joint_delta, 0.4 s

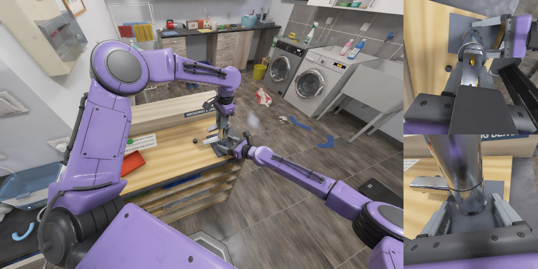R joints 77 21 76 80 -30 -9 112, 581 117 41, 33 86 -39, 93 -35 0, 78. L joints 134 13 32 79 -11 -80 11, 572 153 179, 0 0 -100, -66 -75 0, 32. Torso joints 756. Base. Head 26 48. Camera 116 33 610, 60 29 -74, 44 -90 0

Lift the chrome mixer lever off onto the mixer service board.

R502486481481501494507500 L521500510457542422493494 T499 B500500500
